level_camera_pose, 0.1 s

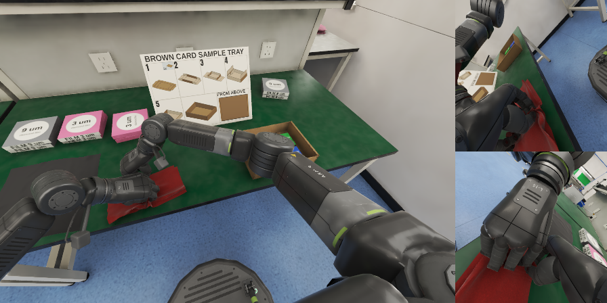R -262 521 282, -1 100 -1, -92 -1 -40, 0, tips 17 44 122, 22 57 125, 4 57 124, -12 52 122, -28 54 109. L -230 521 214, -5 98 20, -92 3 -39, 0, tips 14 -46 121, 19 -59 124, 4 -58 124, -13 -55 122, -28 -56 109. Base. Head -17 43. Camera 536, 4 78 62, 100 -5 0
R434630320499600499408499460000t500500500i500500500m500500500r500500500l500500500 L442630304495598520408503461000t500500500i500500500m500500500r500500500l500500500 B500500500 E500500

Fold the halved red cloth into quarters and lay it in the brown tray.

R434628321499600499408499460000t502524488i497484493m501494497 L442628303495598519408503461000t504478489i500515494m500506497
